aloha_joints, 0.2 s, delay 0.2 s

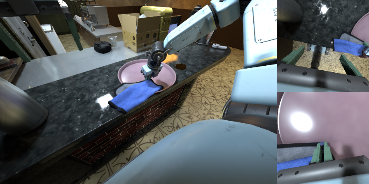R joints -39 131 12 114 -88 36 51, 449 -370 1025, 31 -1 -95, -3 -100 0, 8. L joints 126 7 -97 73 -55 98 -113, 422 -11 1298, 0 0 -100, 0 -100 0, 110. Torso joints 363. Camera 88 -46 1397, 58 -40 -71, -57 -82 0
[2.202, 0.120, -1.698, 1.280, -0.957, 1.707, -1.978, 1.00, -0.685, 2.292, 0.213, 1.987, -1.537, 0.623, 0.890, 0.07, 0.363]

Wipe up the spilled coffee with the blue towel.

[2.201, 0.118, -1.698, 1.279, -0.957, 1.708, -1.978, 1.00, -0.574, 2.180, 0.173, 1.903, -1.404, 0.723, 0.628, 0.05, 0.363]
